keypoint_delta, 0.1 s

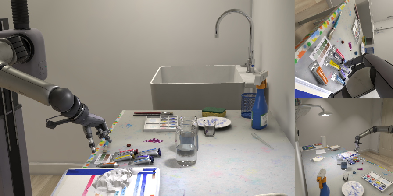R -161 425 1141, 38 91 -18, 43 0 90, 58, tips 13 -10 104, 13 86 105, 5 36 63, -8 34 56. Camera 1265, -1 24 97, 100 4 0

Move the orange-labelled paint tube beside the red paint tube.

R500509501509500518493500486t500513501i500488501m500500500r500500501
